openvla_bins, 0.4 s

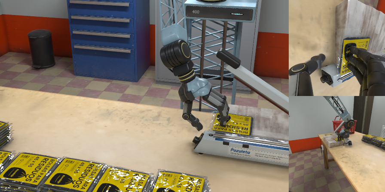R 238 90 1395, 47 84 26, 83 -33 -45, 72, tips 0 -48 176, 30 47 178, 0 47 178, -30 47 178. Camera 771, -2 -90 -44

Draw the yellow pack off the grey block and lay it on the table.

119 125 133 128 128 128 118 128 128 128 128 127 127 128 128 128 128 127 128
